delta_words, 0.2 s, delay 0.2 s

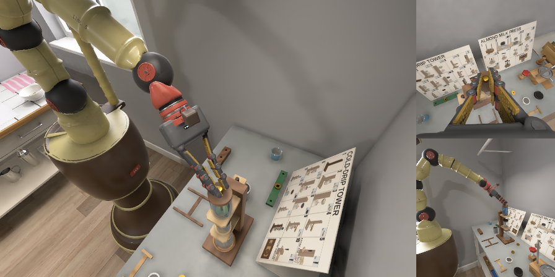R -14 421 242, 42 74 -53, -80 2 -61, 15. Base. Camera 838, -6 74 68, 100 8 0

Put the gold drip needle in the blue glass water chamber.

R right 0 open 11 B500500500
